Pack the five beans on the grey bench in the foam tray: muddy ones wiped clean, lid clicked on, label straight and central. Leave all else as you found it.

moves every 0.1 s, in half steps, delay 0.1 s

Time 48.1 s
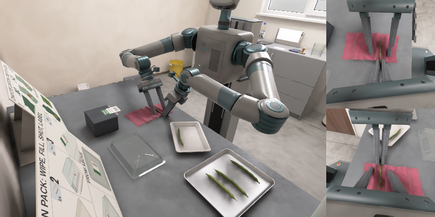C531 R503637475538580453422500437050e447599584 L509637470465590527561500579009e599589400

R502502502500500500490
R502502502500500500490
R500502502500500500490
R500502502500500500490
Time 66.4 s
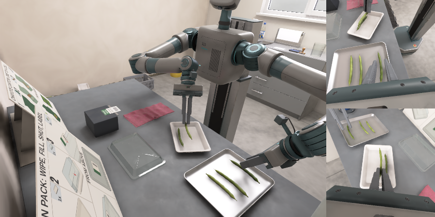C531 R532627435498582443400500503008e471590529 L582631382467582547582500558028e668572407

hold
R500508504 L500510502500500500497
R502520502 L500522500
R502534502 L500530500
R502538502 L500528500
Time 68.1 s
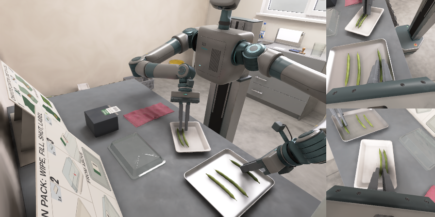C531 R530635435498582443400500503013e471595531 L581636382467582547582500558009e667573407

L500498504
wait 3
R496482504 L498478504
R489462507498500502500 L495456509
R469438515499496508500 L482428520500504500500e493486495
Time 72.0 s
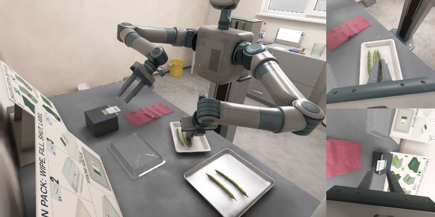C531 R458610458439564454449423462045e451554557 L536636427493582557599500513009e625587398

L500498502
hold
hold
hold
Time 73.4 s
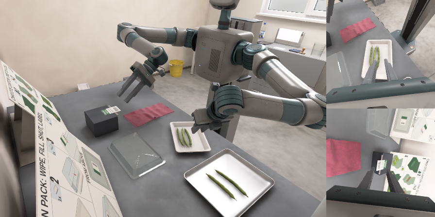C531 R458610458439564454449423462045e451554557 L544619410481582554594500533028e639579398

L562498373500452500500
L560508378500456500500
L557520386498464500500
L551536403498474500500
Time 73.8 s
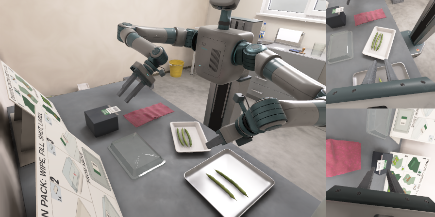C531 R458610458439564454449423462045e450555557 L554620388467581548582500557028e649576400

L544546419498484500500
L534550438
L528546453
L517532472
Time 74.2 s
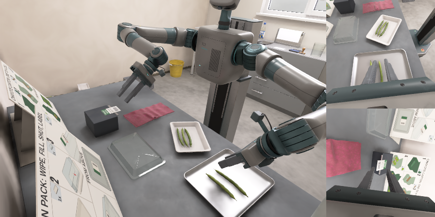C531 R458610458439564454449423462045e450555557 L561627375463581545577500564028e651578401

hold
hold
hold
hold
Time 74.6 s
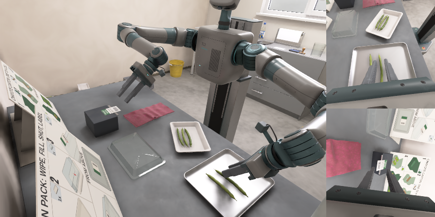C531 R458610458439564454449423462045e450555557 L563630372463582544577500564028e650578401

L498510502500496498497
L496522502500494500500
L496530504500494500500
L498528504
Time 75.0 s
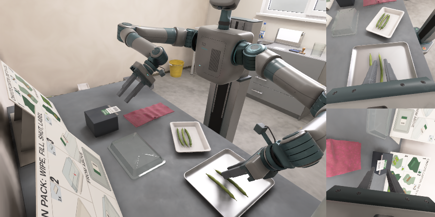C531 R458610458439564454449423462045e450555557 L562634372462582543575500566025e651579401

hold
hold
L500500502
hold
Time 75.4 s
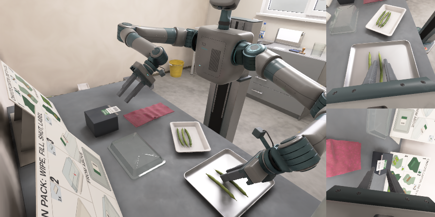C531 R458610458439564454449423462045e450555557 L562636372462582543575500566025e651580401

L500498502500500500483
hold
hold
hold
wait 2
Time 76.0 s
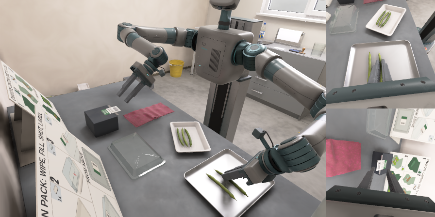C531 R458610458439564454449423462045e450555557 L562636372462582543575500566009e651580401

L499478506
L497456510
L493430527498504500500
L487416548500510500500
L474428581500522500500
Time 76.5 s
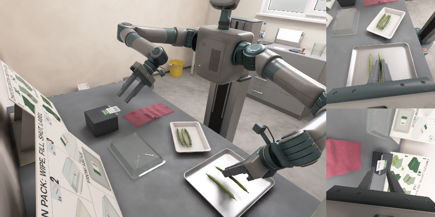C531 R458610458439564454449423462045e450555557 L561629374462582543575500566009e652577401

L466452608500532500500e481494494
L460478626500538500500e471500491
L459490635500540500500e467506491
L457494637502542500500e457514490
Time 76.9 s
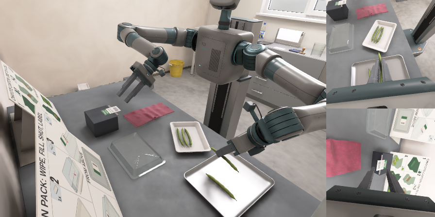C531 R458610458439564454449423462045e450555557 L556622391470582549586500552009e649576400

L459498637502542500500e449518489
L459502635502540500500e441518488
L459506631500536500500
L461512618500528500500
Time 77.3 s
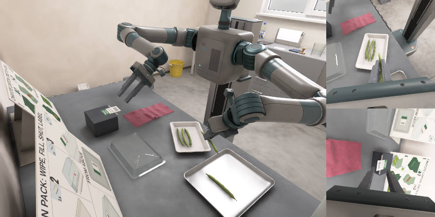C531 R458610458439564454448423462045e450555557 L549622413483582554595500531009e641579398

L466516604500518500500
L472520583502510500500
L478520566
L486514542
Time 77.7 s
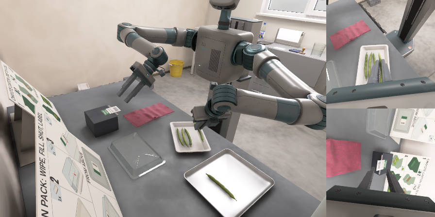C531 R458610458439564454449423462045e451555557 L543625429489582556598500520009e634582398

hold
L499500508500500502500
L500498504
hold
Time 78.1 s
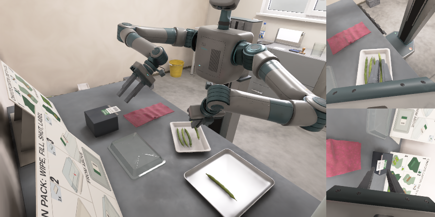C531 R458610458439564454449423462045e451555557 L542627433489582556598500520009e634583398

hold
L500510502
L500522502
L500534502
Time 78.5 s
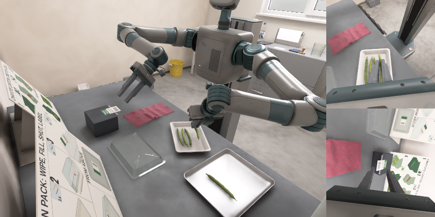C531 R458610458439564454449423462045e451555557 L542627433488582556598500520009e634584398

L500538504
L500536504
L498528504
L494518503
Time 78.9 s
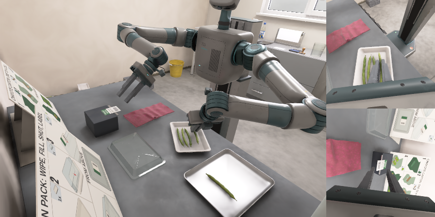C531 R458610458439564454449423462045e451555557 L542634433488582557598500520009e634586398

L488508501
L484500500
L484498500
L488498501
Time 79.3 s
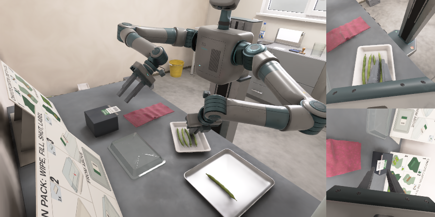C531 R458610458439564454449423462045e451555557 L540636433488582556598500520009e632587398

L494498503500500500505
hold
hold
hold
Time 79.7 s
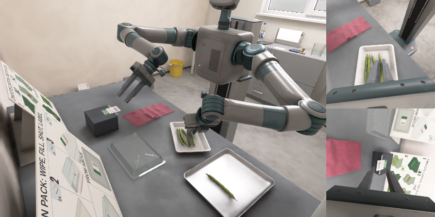C531 R458610458439564454449423462045e451555557 L538636433489582557598500520014e631587398

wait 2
L500478500
L502456496
L504426483498498500500
L509410467498494500500e501460494
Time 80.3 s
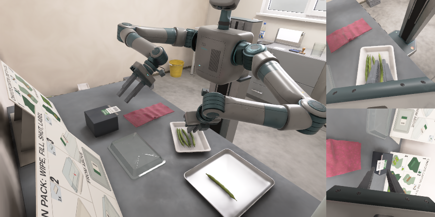C531 R458610458439564454449423462045e451555557 L539630432488582556598500520014e631585398

L518420434500486500500e518460496
L525442405500478500514
L530470380500472500500
L531486370500470500500
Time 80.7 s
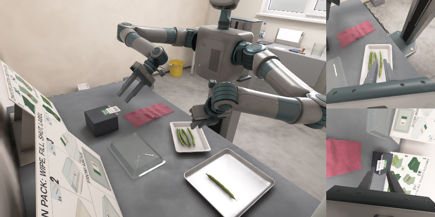C531 R458610458439564454449423462045e451554557 L542619418482582555595500530028e636579398

L531494366500468500500
L531498366500468500500
L533498364498468498500
L533500364498468498500
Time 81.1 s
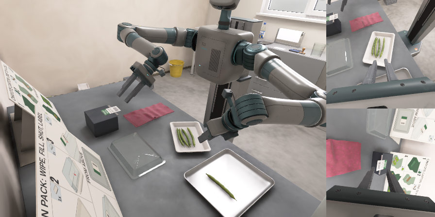C531 R458610458439564454449423462045e450554557 L547619395473581551588500547028e641578398

L530510372498472500500
L529522383498478500500
L526538401498484500500
L522548415
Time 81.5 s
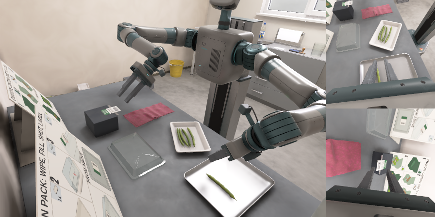C531 R458610458439564454449423462045e450554557 L552622375466581547581500559028e639578398

L518552436
L513548452498498498500
L507532473
hold
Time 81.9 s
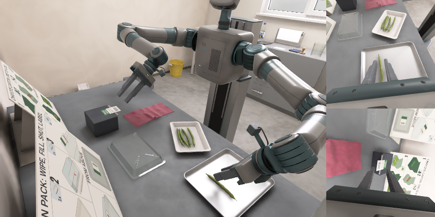C531 R458610458439564454449423462045e450554557 L555630365465581547580500560028e635580397

hold
hold
L500498502
hold
L500504502498500500497e496494498
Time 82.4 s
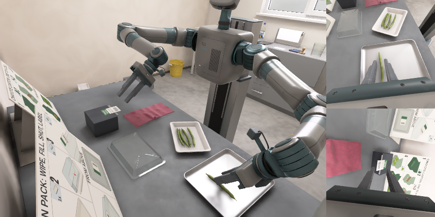C531 R458610458439564454449423462045e450554557 L555630364465582546580500560028e635581397

L502516502e496498498
L504526502e494506499
L502528502500500500500
L502524502
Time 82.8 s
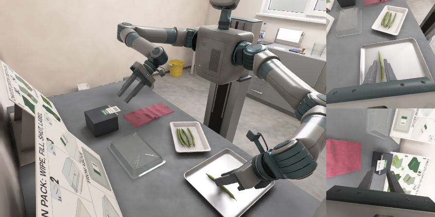C531 R458610458439564454449423462045e450554557 L555634364465582545580500560025e635581398

hold
hold
hold
L500498504500500500484
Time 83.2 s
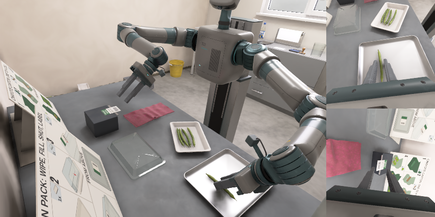C531 R458610458439564454449423462045e450554557 L555636364465582546580500560025e635582398

hold
hold
hold
hold
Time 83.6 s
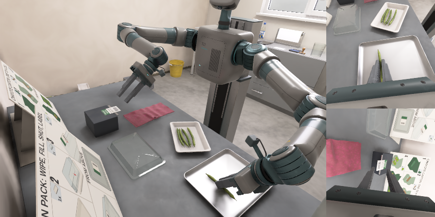C531 R458610458439564454449423462045e450554557 L555636364465582546580500560009e635582398

L500496504500500500497
hold
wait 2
L500478504
L499456510
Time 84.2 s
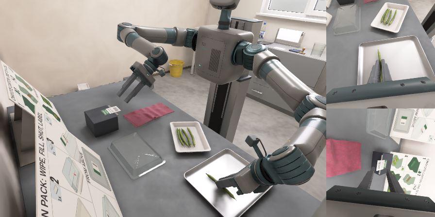C531 R458610458439564454449423462045e450554557 L555636364465582546580500560008e635581398

L497428526500504500500
L493416551500512500500
L486428584500522500500
L483452612500532500500
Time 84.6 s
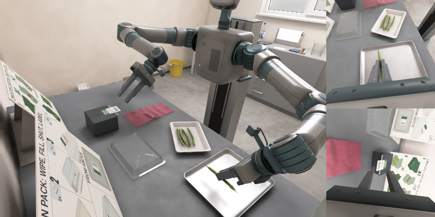C531 R458610458439564454449423462045e450554557 L554626369467582547582500557008e637578398

L481476633500538500500
L480490641500542500500
L480496645502542500500
L480498645502542500500
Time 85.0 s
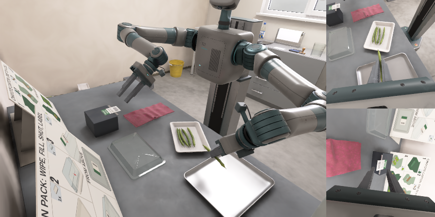C531 R458610458439564454449423462045e450554557 L551621390478582552592500539008e638578398

L480502641502540500500e474510497
L479506637502538500500
L480512625502530500500
L481518610502520502500
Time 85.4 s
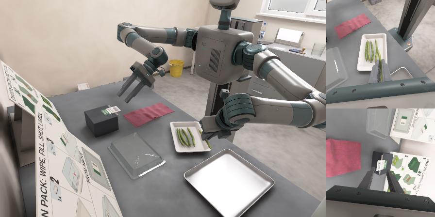C531 R458610458439564454448423462045e451555557 L547622412490582556598500518008e635580397

L485522590
L487522570
L492514545502502500500
hold
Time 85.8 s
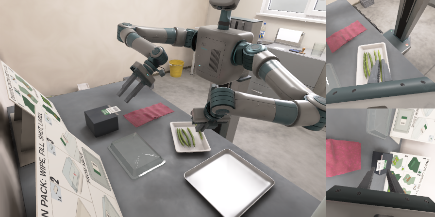C531 R458610458439564454449423462045e451555557 L545626426493582557599500511008e633583398

hold
hold
hold
L500510504
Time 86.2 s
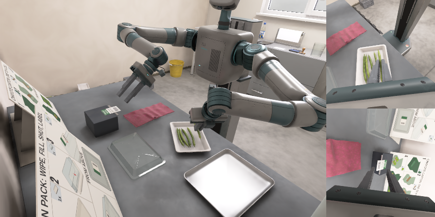C531 R458610458439564454449423462045e451555557 L544627428494582557599500511008e633583398

L500522504
L500536504
L500540504
L500536504
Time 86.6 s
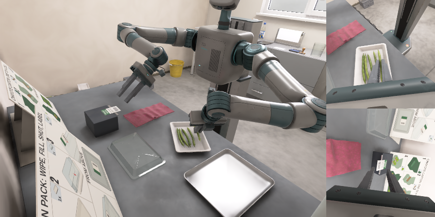C531 R458610458439564454449423462045e451555557 L544632428494582557599500511008e633585398

L500528504
L500516504
L500508504498500500506
hold
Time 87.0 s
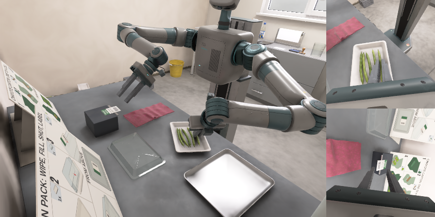C531 R458610458439564454449423462045e451555557 L544635428494582557599500511014e633586398

hold
hold
L498478500
L494454499500498500500
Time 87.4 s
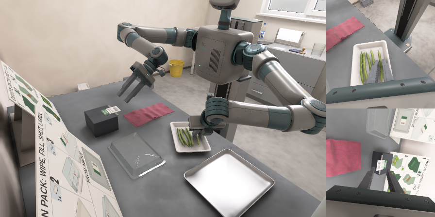C531 R458610458439564454449423462045e451555557 L544635428494582557599500511014e633586398

L477424492500494500500
L456410484500490500500e455468490
L421422470500480500500
L391448456500470500540
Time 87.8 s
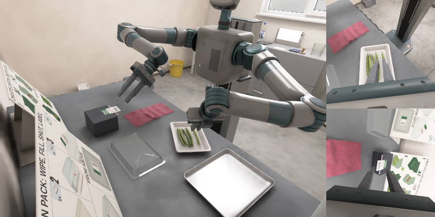C531 R458610458439564454449423462045e451554557 L538622425491582556599500516014e628582397

L370476448500462500540
L362490443500458500540
L360496441498458502540
L357498440498458502540
